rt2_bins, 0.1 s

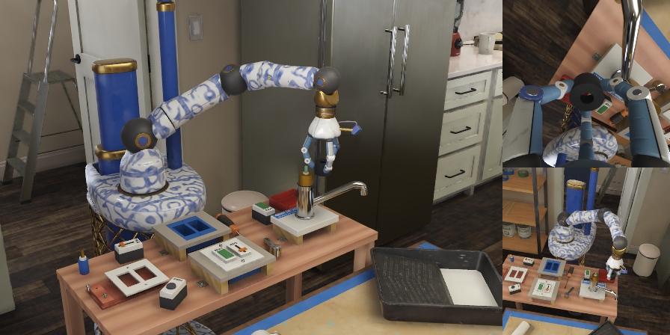R 410 438 171, -1 0 -100, 28 -96 0, 42, tips 0 -29 146, 26 16 146, -24 14 146. Base. Camera 1725 -484 787, -83 43 -36, 46 89 -1

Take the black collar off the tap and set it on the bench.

0 125 133 109 128 127 140 205 128 128 128 128 128 128 128 128 128 128 128 128
